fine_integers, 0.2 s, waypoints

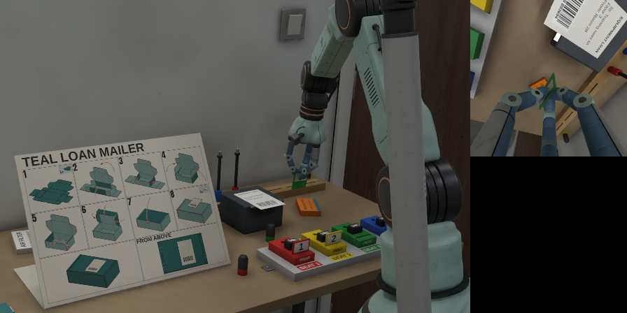R 353 -358 130, 11 -2 -99, 90 -43 10, 0, tips 0 -9 147, 5 4 146, -6 5 146. Base. Camera -342 1221 702, 47 -83 -30, -86 -50 5
35291,-35832,12968,25920,16363,1212,0,0,-887,14653,547,446,14592,-553,468,14585,0,0,0

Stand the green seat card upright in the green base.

30567,-34050,13413,25982,16409,1141,878,0,785,13691,-1210,-706,13236,1286,-705,13239,-1,-2,0
